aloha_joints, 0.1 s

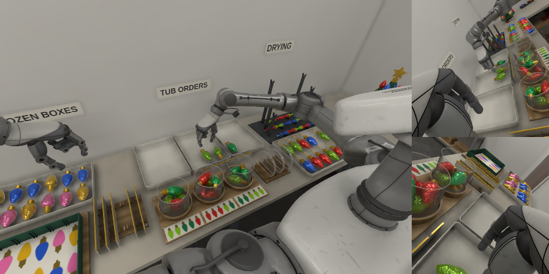R joints 78 41 -65 92 106 -62 -33, 645 0 103, -1 0 -100, -9 100 0, 28, tips 14 20 134, 16 81 135, 7 47 80, -10 44 71. L joints 76 104 -59 93 147 -78 -57, 522 481 313, 6 -16 -99, -36 92 -17, 28, tips 14 -21 134, 17 -81 136, 7 -47 80, -11 -44 71. Torso joints 593. Base. Camera 31 328 685, 69 -37 -62, -46 -89 2
[1.331, 1.812, -1.026, 1.615, 2.558, -1.368, -0.988, 0.27, 0.014, -0.021, 0.134, 0.017, -0.081, 0.136, 0.007, -0.047, 0.080, -0.011, -0.044, 0.071, 1.367, 0.715, -1.140, 1.614, 1.856, -1.086, -0.575, 0.27, 0.014, 0.020, 0.134, 0.016, 0.081, 0.135, 0.007, 0.047, 0.080, -0.010, 0.044, 0.071, 0.593, 0.000, 0.000, 0.000]

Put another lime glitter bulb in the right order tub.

[1.330, 1.814, -1.026, 1.616, 2.560, -1.368, -0.988, 0.27, 0.013, -0.021, 0.134, 0.017, -0.081, 0.136, 0.007, -0.047, 0.079, -0.011, -0.044, 0.071, 1.360, 0.702, -1.147, 1.598, 1.838, -1.077, -0.585, 0.27, 0.013, 0.020, 0.134, 0.016, 0.081, 0.135, 0.007, 0.047, 0.080, -0.011, 0.044, 0.071, 0.593, 0.000, 0.000, 0.000]
